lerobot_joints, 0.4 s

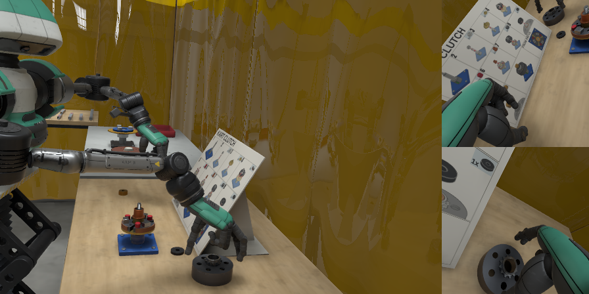R joints 80 57 -85 91 53 -55 50, 606 -288 918, 1 0 -100, 100 -9 1, 96, tips 15 -11 123, 24 105 124, 6 105 125, -10 40 66, -21 39 60. L joints 94 70 -92 133 64 -58 41, 419 142 994, 0 0 -100, -87 49 0, 20, tips 15 -23 124, 15 -71 126, 6 -44 74, -10 -40 66, -22 -39 59. Torso joints 283. Base. Camera 532 -1151 1337, 8 98 -20, 99 -6 9
{"right_j1.pos": 80.2, "right_j2.pos": 57.1, "right_j3.pos": -85.4, "right_j4.pos": 90.9, "right_j5.pos": 53.4, "right_j6.pos": -55.1, "right_j7.pos": 50.2, "right_grip.pos": 100, "right_thumb_x.pos": 14.7, "right_thumb_y.pos": -11.3, "right_thumb_z.pos": 123.0, "right_index_x.pos": 23.7, "right_index_y.pos": 104.7, "right_index_z.pos": 124.3, "right_middle_x.pos": 6.5, "right_middle_y.pos": 105.2, "right_middle_z.pos": 124.9, "right_ring_x.pos": -9.7, "right_ring_y.pos": 40.4, "right_ring_z.pos": 65.7, "right_little_x.pos": -21.5, "right_little_y.pos": 39.2, "right_little_z.pos": 59.6, "left_j1.pos": 94.4, "left_j2.pos": 70.0, "left_j3.pos": -92.4, "left_j4.pos": 133.5, "left_j5.pos": 64.4, "left_j6.pos": -58.4, "left_j7.pos": 41.2, "left_grip.pos": 21, "left_thumb_x.pos": 14.9, "left_thumb_y.pos": -22.5, "left_thumb_z.pos": 124.3, "left_index_x.pos": 15.4, "left_index_y.pos": -71.5, "left_index_z.pos": 125.6, "left_middle_x.pos": 6.2, "left_middle_y.pos": -43.7, "left_middle_z.pos": 74.1, "left_ring_x.pos": -9.8, "left_ring_y.pos": -39.9, "left_ring_z.pos": 65.8, "left_little_x.pos": -21.6, "left_little_y.pos": -39.4, "left_little_z.pos": 59.2, "t1.pos": 282.8, "forward.pos": 0.0, "left.pos": 0.0, "turn_left.pos": 0.0}

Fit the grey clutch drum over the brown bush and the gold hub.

{"right_j1.pos": 77.7, "right_j2.pos": 56.3, "right_j3.pos": -85.9, "right_j4.pos": 89.5, "right_j5.pos": 51.2, "right_j6.pos": -52.6, "right_j7.pos": 51.5, "right_grip.pos": 100, "right_thumb_x.pos": 14.8, "right_thumb_y.pos": -11.8, "right_thumb_z.pos": 123.0, "right_index_x.pos": 23.7, "right_index_y.pos": 104.8, "right_index_z.pos": 124.3, "right_middle_x.pos": 6.5, "right_middle_y.pos": 105.0, "right_middle_z.pos": 124.9, "right_ring_x.pos": -9.7, "right_ring_y.pos": 40.5, "right_ring_z.pos": 65.7, "right_little_x.pos": -21.3, "right_little_y.pos": 39.2, "right_little_z.pos": 59.6, "left_j1.pos": 94.4, "left_j2.pos": 70.0, "left_j3.pos": -92.4, "left_j4.pos": 133.5, "left_j5.pos": 64.4, "left_j6.pos": -58.4, "left_j7.pos": 41.2, "left_grip.pos": 21, "left_thumb_x.pos": 15.0, "left_thumb_y.pos": -23.2, "left_thumb_z.pos": 124.3, "left_index_x.pos": 15.4, "left_index_y.pos": -71.2, "left_index_z.pos": 125.6, "left_middle_x.pos": 6.0, "left_middle_y.pos": -43.8, "left_middle_z.pos": 73.6, "left_ring_x.pos": -9.8, "left_ring_y.pos": -39.8, "left_ring_z.pos": 65.8, "left_little_x.pos": -21.1, "left_little_y.pos": -39.5, "left_little_z.pos": 59.4, "t1.pos": 282.8, "forward.pos": 0.0, "left.pos": 0.0, "turn_left.pos": 0.0}
